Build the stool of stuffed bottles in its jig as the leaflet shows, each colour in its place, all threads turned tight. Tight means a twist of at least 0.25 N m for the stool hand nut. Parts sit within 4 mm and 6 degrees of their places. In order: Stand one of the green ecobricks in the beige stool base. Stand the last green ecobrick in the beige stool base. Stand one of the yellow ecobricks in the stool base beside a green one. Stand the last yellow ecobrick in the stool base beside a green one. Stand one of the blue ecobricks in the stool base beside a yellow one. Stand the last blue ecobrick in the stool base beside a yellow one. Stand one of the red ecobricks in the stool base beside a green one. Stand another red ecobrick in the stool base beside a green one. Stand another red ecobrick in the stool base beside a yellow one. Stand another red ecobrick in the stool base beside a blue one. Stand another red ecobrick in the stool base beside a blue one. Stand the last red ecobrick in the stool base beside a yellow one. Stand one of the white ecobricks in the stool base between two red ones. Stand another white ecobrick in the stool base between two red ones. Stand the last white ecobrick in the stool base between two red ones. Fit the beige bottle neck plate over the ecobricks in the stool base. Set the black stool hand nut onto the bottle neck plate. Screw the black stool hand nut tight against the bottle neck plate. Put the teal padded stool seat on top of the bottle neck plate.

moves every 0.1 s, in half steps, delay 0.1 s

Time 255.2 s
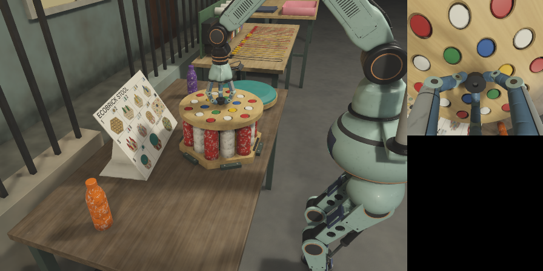C532 R510627517500600499486500401033t500475646i521512645m480513645e572509496

R500500500500604500500
R499500502499604502500
R497500501499602502500
R498500499500604500500
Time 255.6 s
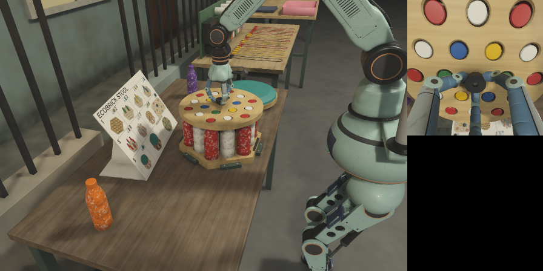C532 R510627517500600500420500440033t500475646i521511645m480513645e572509496

R500500500500604500500
R500500500500604500500i483493493
R500500500500602500500
R497500501501604503500
